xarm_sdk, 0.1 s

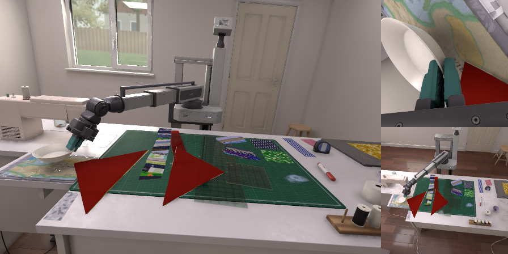R 783 -466 840, 47 -39 -79, -60 51 -61, 5. Base. Camera 1492 -20 1187, -95 1 -31, -1 100 7
arm.set_servo_cartesian([782.8, -466.3, 840.4, -142.4, 0.4, -130.2])
arm.set_gripper_position(47)
base.move(0.0, 0.0, 0.0)

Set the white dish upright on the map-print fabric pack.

arm.set_servo_cartesian([783.8, -494.1, 841.3, -142.2, -0.2, -132.4])
arm.set_gripper_position(0)
base.move(0.0, -0.1, 0.0)
